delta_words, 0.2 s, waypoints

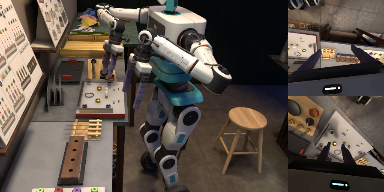R -155 679 1369, -21 96 -19, 59 -3 -81, 46. L -16 593 991, -20 98 -8, 37 0 -93, 128. Base. Camera 806, 3 51 86, 100 -7 0

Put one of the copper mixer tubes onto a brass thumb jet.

R left 2 down 7 away 31 ccw 20 L right 0 tipaway 0 B500500500
